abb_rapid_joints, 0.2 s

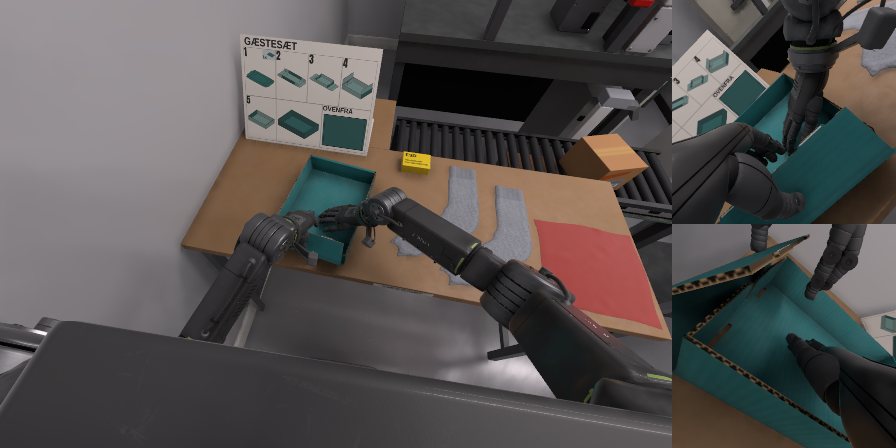R joints 41 13 -68 68 -123 48 154, 496 33 797, -1 -6 -100, 35 93 -6, 25, tips 46 87 62, 22 120 81, 4 130 84, -15 122 81, -33 101 75. L joints -6 14 -20 122 3 -73 13, 422 124 880, 3 -1 -100, -98 22 -3, 49, tips 13 -23 105, 18 -85 106, 3 -84 105, -10 -86 102, -23 -85 87. Torso joints 819. Base. Head 8 59. Camera 119 10 1473, 51 7 -86, 14 -99 0
T_ROB_R: MoveAbsJ [41.0,13.2,-67.8,68.4,-123.3,47.8,154.2], vmax, fine, tool0;
T_ROB_R: g_MoveTo 25.2;
T_ROB_R: Set_thumb [46.4,87.1,62.5];
T_ROB_R: Set_index [22.3,120.2,80.9];
T_ROB_R: Set_middle [3.7,129.6,84.0];
T_ROB_R: Set_ring [-14.7,122.0,81.3];
T_ROB_R: Set_little [-33.2,100.9,74.7];
T_ROB_L: MoveAbsJ [-5.6,14.5,-19.9,121.6,3.5,-73.1,13.3], vmax, fine, tool0;
T_ROB_L: g_MoveTo 48.6;
T_ROB_L: Set_thumb [12.8,-23.4,105.3];
T_ROB_L: Set_index [17.7,-84.9,105.6];
T_ROB_L: Set_middle [3.2,-84.2,105.3];
T_ROB_L: Set_ring [-10.4,-85.5,102.3];
T_ROB_L: Set_little [-23.4,-84.9,87.4];
Set_torso [818.5];
Set_base [0.0,0.0,0.0];
Set_head [8.3,58.8];

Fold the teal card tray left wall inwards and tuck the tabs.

T_ROB_R: MoveAbsJ [41.3,12.8,-68.1,67.6,-123.2,48.5,154.0], vmax, fine, tool0;
T_ROB_R: g_MoveTo 22.0;
T_ROB_R: Set_thumb [47.2,87.1,62.7];
T_ROB_R: Set_middle [6.7,122.5,92.6];
T_ROB_R: Set_ring [-14.8,122.0,81.3];
T_ROB_R: Set_little [-32.9,101.3,74.2];
T_ROB_L: MoveAbsJ [-3.0,13.5,-20.2,119.0,3.5,-72.5,13.0], vmax, fine, tool0;
T_ROB_L: g_MoveTo 33.6;
T_ROB_L: Set_thumb [13.0,-28.0,105.0];
T_ROB_L: Set_index [17.7,-85.0,105.5];
T_ROB_L: Set_middle [3.3,-83.8,105.2];
T_ROB_L: Set_ring [-10.4,-85.2,102.0];
T_ROB_L: Set_little [-23.3,-84.8,87.8];
Set_base [0.0,0.2,0.0];
